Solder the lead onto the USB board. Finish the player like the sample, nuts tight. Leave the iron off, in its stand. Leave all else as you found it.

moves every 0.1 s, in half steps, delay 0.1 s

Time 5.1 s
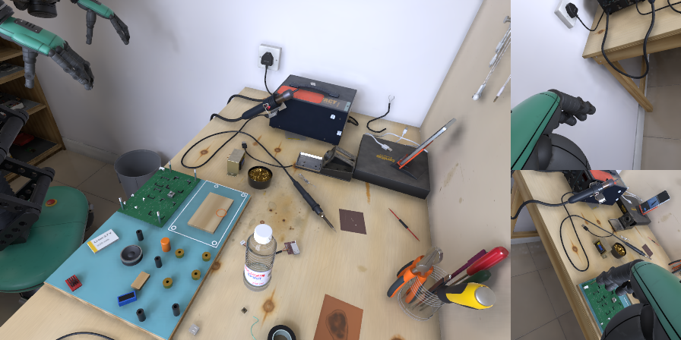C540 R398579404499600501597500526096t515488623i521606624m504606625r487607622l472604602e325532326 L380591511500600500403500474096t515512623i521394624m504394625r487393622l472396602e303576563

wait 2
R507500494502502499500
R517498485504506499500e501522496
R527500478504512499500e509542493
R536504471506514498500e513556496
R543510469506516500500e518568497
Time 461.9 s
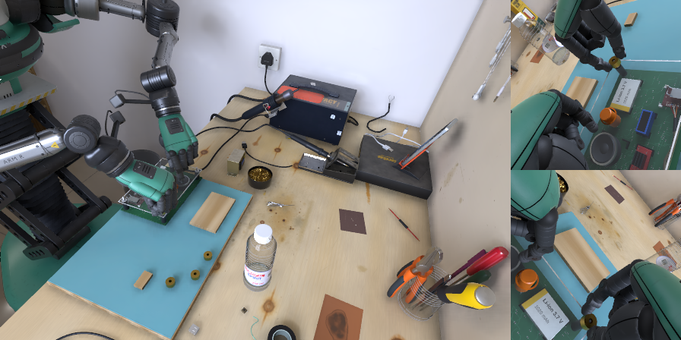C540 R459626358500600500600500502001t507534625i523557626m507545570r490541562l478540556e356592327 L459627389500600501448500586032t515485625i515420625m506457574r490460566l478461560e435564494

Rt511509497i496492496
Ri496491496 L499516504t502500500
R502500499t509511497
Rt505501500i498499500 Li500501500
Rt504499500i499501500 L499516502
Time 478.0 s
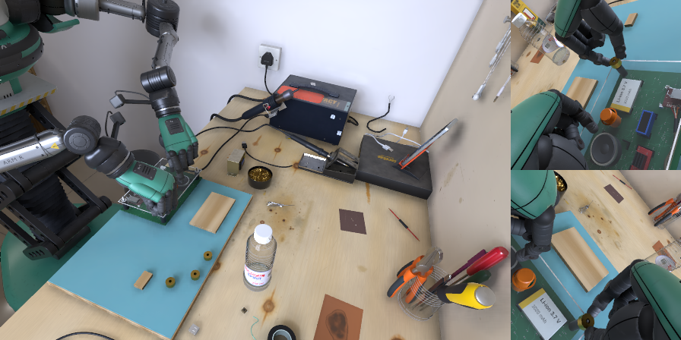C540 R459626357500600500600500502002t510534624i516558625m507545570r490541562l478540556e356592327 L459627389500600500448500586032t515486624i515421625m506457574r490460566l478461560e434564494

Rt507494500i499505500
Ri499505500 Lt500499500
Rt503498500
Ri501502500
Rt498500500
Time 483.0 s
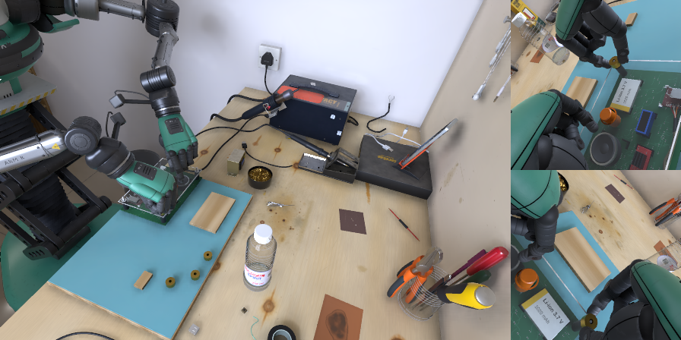C540 R459627358500600500600500502005t515531624i517558625m506544564r490541557l478541552e356592328 L459627390500600501448500586032t515485624i515420625m506457574r490460566l478461560e434564494

Rm500501499r500501499l500501499
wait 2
R502506499498502501500r499501499
R502506499498514501500 Lt501501500
R500504500500526500500
R500504500500532500500
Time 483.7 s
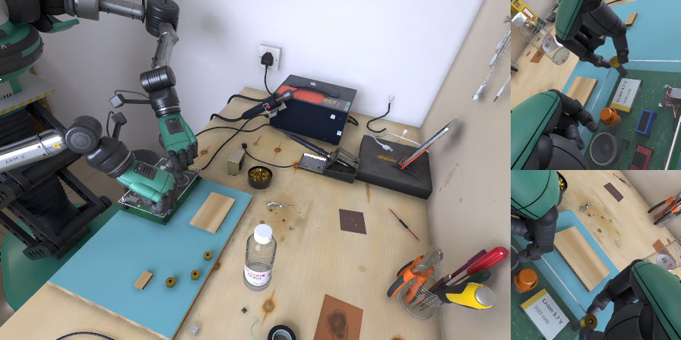C540 R459627358500600499600500496005t515531624i517558625m506545563r490542556l478542551e356593329 L459627390500600501448500586032t515485624i515420625m506457574r490460566l478461560e434564494

R502506499500534500500
R502506499500534500500 Li500500501
R500506500500534500500
R500504500500534500500t505512497r500501500
R500506500500534500500
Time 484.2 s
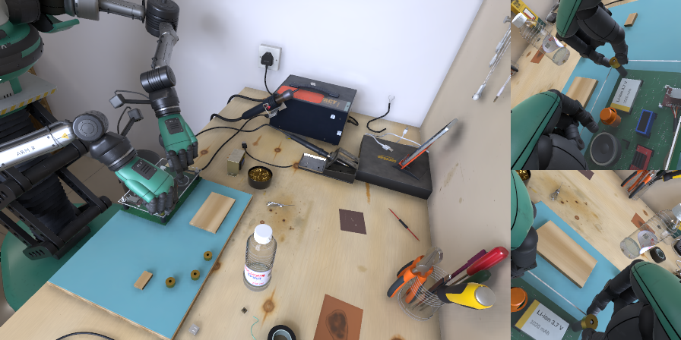C540 R459627358500600500595500468005t512532624i517558625m506545563r489543556l478542551e359595333 L459627390501600500448500586032t515486624i515421626m506457574r490460566l478461560e434565494

R502506499500534500500
R500506500498534501500t508512497 Li499500500
R500506500499534502500
R502506499501534502500
R502504499500534500500t511512497 Li500500499
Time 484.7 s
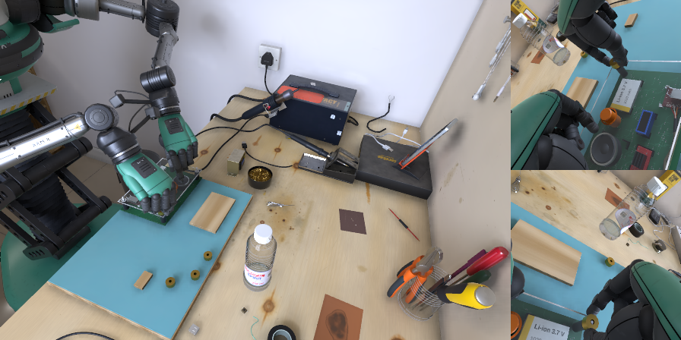C540 R459627358500600500582500442004t510532624i517557625m506545563r490543556l478542551e362596338 L459627389501600500448500586032t515486624i515421626m506457574r490460566l478461560e434565494

R500504500500534500500
R502502499500494500500
hold
hold
Li500500501
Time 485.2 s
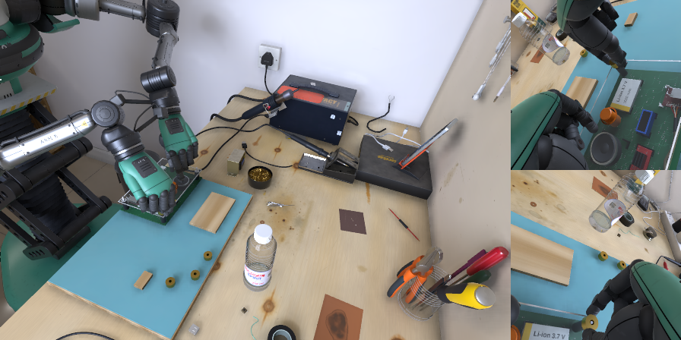C540 R459627358500600500578500438005t512531624i517557625m506545563r490543556l478542551e363596339 L459628390500600501448500586032t515486624i515421625m506457574r490460566l478461560e434564494

hold
R502500499500500500500t507509498i500493498 Lt501500501
Rt502503499i500498499 Li500499500
Rt500499500i500501500
Rt500499500i500501500
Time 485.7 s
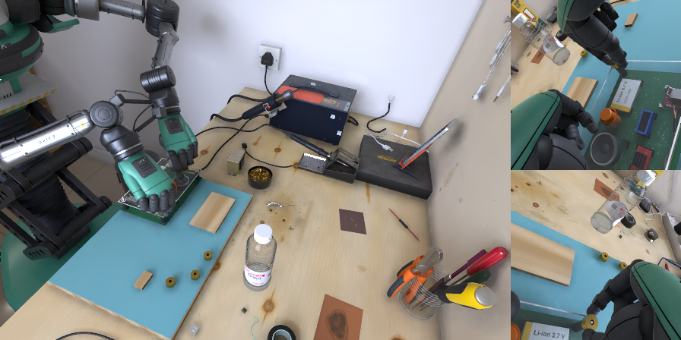C540 R459627358500600500578500438007t511530624i517558625m506545563r490543556l478542551e363596339 L459627390500600500448500586032t515486625i515421625m506457574r490460566l478461560e434564494

Rt501498500i500502500
Rt501498500i500502500
R502502499t501497500i500503500
Ri500502500
Rt501500500i499503500m500499504r500499502l500499501
Rt502501500
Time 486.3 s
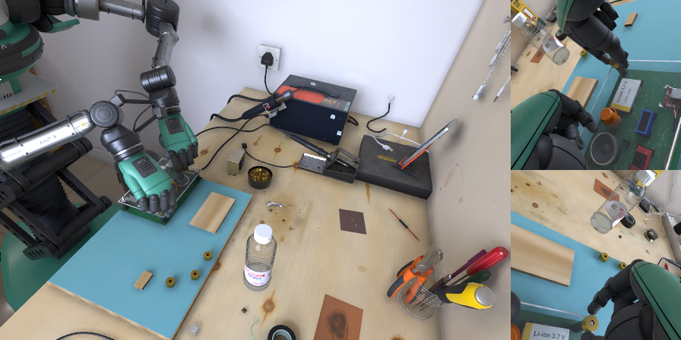C540 R459627358500600500578500438012t512527624i517562625m506545563r490543556l478542551e363596339 L459627390500600500448500586032t515485625i515421625m506457574r490460566l478461560e435564494

Rl500500501 Lt501501500
Rr500500502l501500501
Rt501501500l501500501
Rr500499501l500500501
R502502499500494500500l500499501
R502502499500472500500
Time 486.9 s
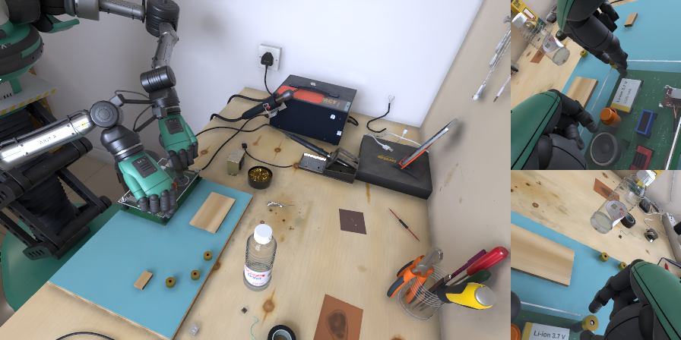C540 R459627358500600500579500439011t513528624i516564625m506544567r490541559l478541553e363596339 L459627390500600500448500586032t515486624i515421625m506457574r490460566l478461560e434564494

R500502500501448502500
R499502498501436502500 L499518502
R501502498500434500500
R501500498500434500500t499500501
R501500498502434499500
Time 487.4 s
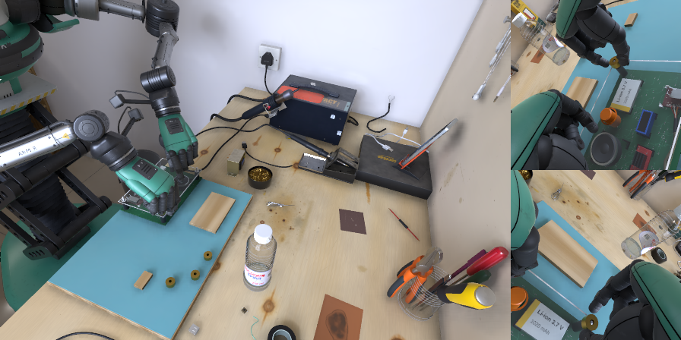C540 R459627358499600499599501485010t514529624i516564625m506544567r490541559l478540553e357594331 L459627390500600500448500586032t515486624i515421625m506457574r490460566l478461560e434564494

R503502495502436499500
R503502497502438499500t499500500 Li501500500
R501502498500440500500
R502502499500458500500t498499499
R502502499502480499500t500500499m500500502r500500502l501500502
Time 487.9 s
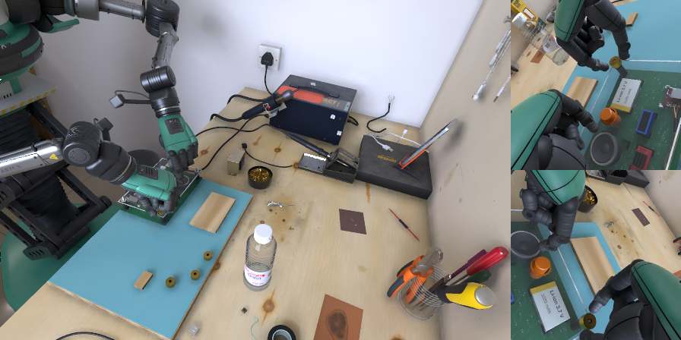C540 R459627358500600499594501535011t513528625i516564625m506544567r490541559l478540553e357590327 L459627389500600500448500586032t515486624i516421625m506457574r490460566l478461560e434564494

R502500499t501500500i499501500m500499503r500500503l501499504
Rt502500500m500498504r500500503
Rm500499504r500500503l500500504 Lt501500500
Rm500500502l500500502 L499516502
Rm500501502r500500502l500500502 Li499500500
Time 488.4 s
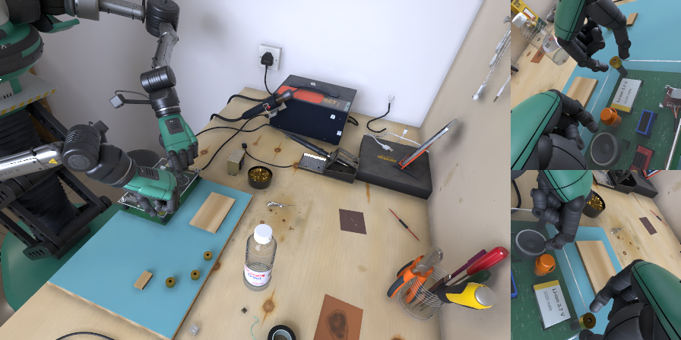C540 R459627358500600500593500537011t515528624i515565625m507543572r490541564l478539559e357590327 L459627389501600500448500586032t515486624i515421625m506457574r490460566l478461560e434565494

Rm500501502
Rr500499501
Rr500499501
Rt500501500i500498500m500500501r500499501l501500500 Lt501499501
Rt500504500i500495500
Ri500495500
Rt500504500i500495500
Rt500499500i500495500 Lt501499500
